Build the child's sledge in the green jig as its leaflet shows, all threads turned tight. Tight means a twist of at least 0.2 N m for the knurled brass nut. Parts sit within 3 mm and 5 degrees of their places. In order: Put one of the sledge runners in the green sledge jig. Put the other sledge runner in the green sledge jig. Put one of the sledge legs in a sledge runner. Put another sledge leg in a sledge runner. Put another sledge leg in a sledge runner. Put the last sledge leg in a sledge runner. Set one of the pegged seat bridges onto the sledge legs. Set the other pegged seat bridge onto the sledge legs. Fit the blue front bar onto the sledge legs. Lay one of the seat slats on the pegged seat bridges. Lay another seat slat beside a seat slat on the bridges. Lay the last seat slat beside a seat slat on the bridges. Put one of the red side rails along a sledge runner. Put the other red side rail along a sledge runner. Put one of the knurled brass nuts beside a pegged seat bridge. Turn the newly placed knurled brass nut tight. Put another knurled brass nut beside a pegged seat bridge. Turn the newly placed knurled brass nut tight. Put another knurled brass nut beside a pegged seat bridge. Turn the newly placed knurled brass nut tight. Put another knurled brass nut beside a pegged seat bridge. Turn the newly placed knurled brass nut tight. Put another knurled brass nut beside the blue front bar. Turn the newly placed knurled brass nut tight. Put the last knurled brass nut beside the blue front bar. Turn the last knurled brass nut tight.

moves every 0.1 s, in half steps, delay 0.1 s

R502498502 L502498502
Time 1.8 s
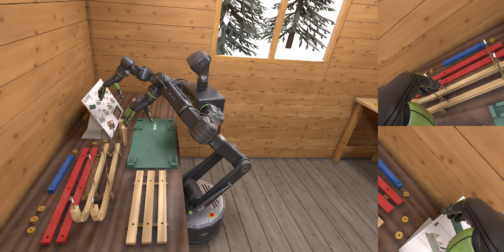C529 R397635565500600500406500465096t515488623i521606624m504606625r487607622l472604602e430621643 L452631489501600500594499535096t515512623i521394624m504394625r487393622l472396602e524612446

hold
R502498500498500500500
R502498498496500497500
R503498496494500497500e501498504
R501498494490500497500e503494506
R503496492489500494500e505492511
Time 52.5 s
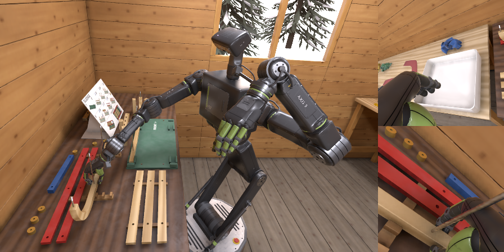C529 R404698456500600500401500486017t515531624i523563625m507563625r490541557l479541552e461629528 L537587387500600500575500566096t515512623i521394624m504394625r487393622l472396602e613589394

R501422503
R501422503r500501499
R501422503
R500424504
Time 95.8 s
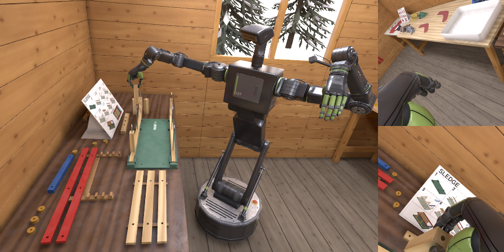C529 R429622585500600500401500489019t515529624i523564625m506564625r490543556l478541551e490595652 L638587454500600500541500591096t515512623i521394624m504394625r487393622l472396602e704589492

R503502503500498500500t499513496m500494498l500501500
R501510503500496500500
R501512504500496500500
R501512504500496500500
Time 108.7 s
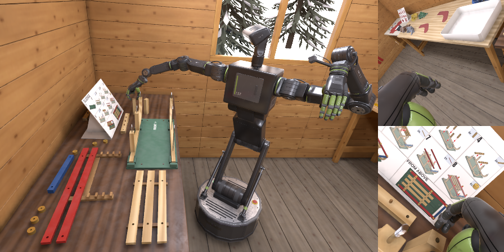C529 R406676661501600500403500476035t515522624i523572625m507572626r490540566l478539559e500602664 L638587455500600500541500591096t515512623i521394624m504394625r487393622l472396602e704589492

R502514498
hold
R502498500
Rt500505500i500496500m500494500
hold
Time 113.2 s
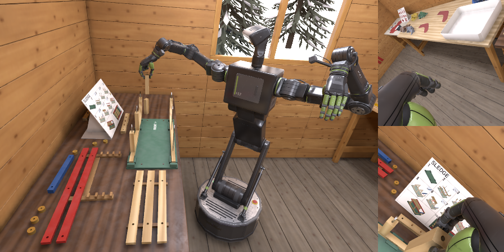C529 R444612604499600500402499481019t515529625i523564625m507563626r490542556l478541551e510583671 L638587455500600500541500591096t515512623i521394624m504394625r487393622l472396602e704589491

R561498406500504498500
R561498404
R559500404500502500500
R557500408
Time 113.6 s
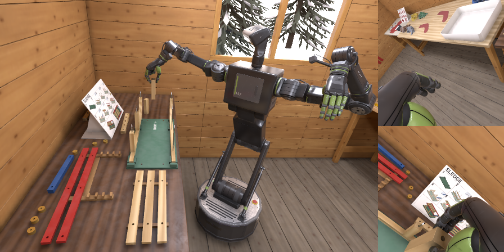C529 R457612584500600500401500484019t515529625i523564625m507563626r490542556l478541551e498587661 L638587454500600500541500591096t515512623i521394624m504394625r487393622l472396602e704589491

R547498426500502498500
R536498446e453544422
R530500456e470516440 Le502498504
R528500458500502500500i500495498m499491496r500501499e478490454 Le502498504
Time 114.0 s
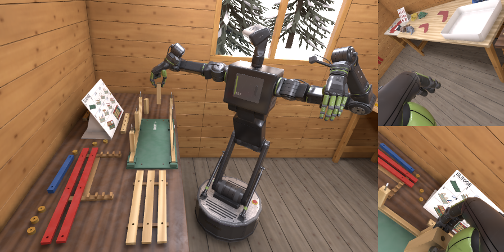C529 R466612569500600500401500485019t515529625i523564625m507563626r490542556l478541551e484599642 L638587454500600500541500591096t515512623i521394624m504394625r487393622l472396602e704589491

R532498454e482474456 Le500500502
R536496450e484464454 Le500500500
R536496446e486460452
R540498438498502498500e486460440
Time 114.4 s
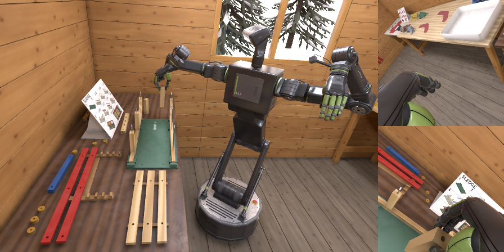C529 R473612558500600500401500486019t515529625i524563625m506563625r490543556l478541551e480594632 L638587454500600500541500591096t515512623i521394624m504394625r487393622l472396602e704588492

R549500424e489454418
R557502414500504500500e491452400
R559504410e499450396
R555510418e507452410
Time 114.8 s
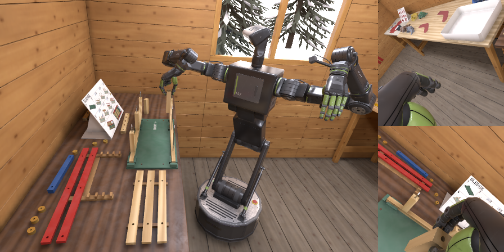C529 R483613541500600500401500488019t515529625i524563625m506563625r490543556l478541551e478585615 L638587454500600500541500591096t515512623i521394624m504394625r487393622l472396602e704588492

R547522434498502500500e513458426
R532532454e512468450
R514536480e508480478
R504528500e504490496
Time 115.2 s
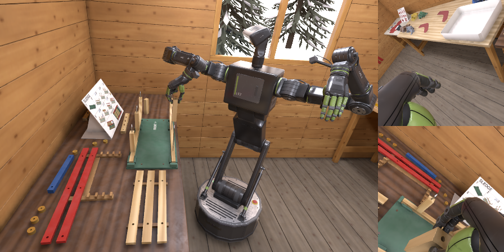C529 R492619528500600500401500490019t515529625i524563625m506563625r490543556l478541551e480576599 L639587454500600500541500591096t515512623i521394624m504394625r487393622l472396602e704588492

R500514506e502494502
hold
hold
hold
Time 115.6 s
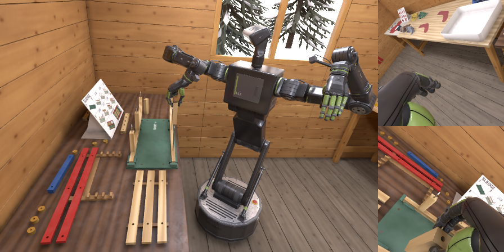C529 R492622528500600500401500490019t515529625i524563625m506563625r490543556l478541551e480574598 L638587454500600500541500591096t515512623i521394624m504394625r487393622l472396602e704588492

hold
hold
R498498506
hold
R498498504
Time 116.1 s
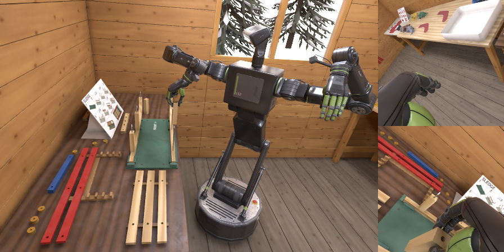C529 R492622528500600500401500490019t515529625i524563625m506563625r490543556l478541551e480574599 L638587454500600500541500591096t515512623i521394624m504394625r487393622l472396602e704588492

hold
hold
R500500504
R500504506502498498500
R500508506e500496504
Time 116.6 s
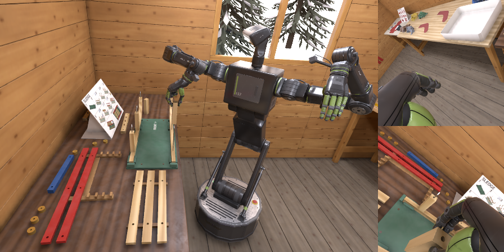C529 R492622529500600500401500489019t515529625i524563625m506563625r490543556l478541551e480574599 L638587454500600500541500591096t515512623i521394624m504394625r487393622l472396602e704588492

R500510506502496498500e502492506
R500510506e502492506
R500506506
R500500504
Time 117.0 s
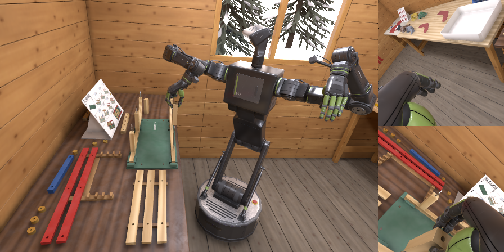C529 R492624529501600502401502487019t515529625i524563625m506563625r490543556l478541551e480573600 L638587454500600500541500591096t515512623i521394624m504394625r487393622l472396602e704588492

R500502502
R500508502
R500510504
R500508504
